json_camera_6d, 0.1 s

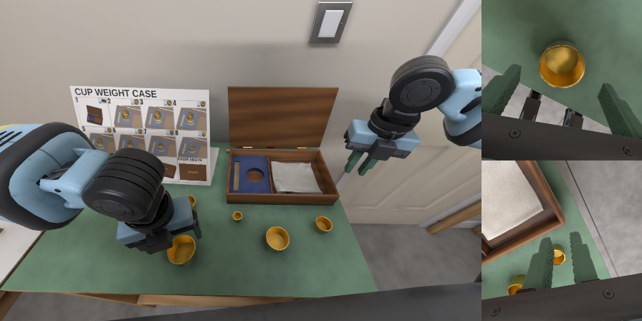R 286 20 428, 1 68 73, 96 20 -20, 20. L -143 171 372, 0 68 73, 95 -22 21, 90. Base. Camera 486, 0 -69 -73
{"right": {"position": [0.286, 0.020, 0.428], "rotation": [0.279, -0.706, 0.651, 0.960, 0.197, -0.197], "gripper": 0.020}, "left": {"position": [-0.143, 0.171, 0.372], "rotation": [-0.309, -0.696, 0.648, 0.951, -0.224, 0.213], "gripper": 0.090}, "base": [0.000, 0.000, 0.000]}

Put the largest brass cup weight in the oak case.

{"right": {"position": [0.286, 0.020, 0.428], "rotation": [0.279, -0.706, 0.651, 0.960, 0.197, -0.197], "gripper": 0.020}, "left": {"position": [-0.143, 0.175, 0.375], "rotation": [-0.310, -0.696, 0.648, 0.951, -0.224, 0.213], "gripper": 0.090}, "base": [0.000, 0.000, 0.000]}
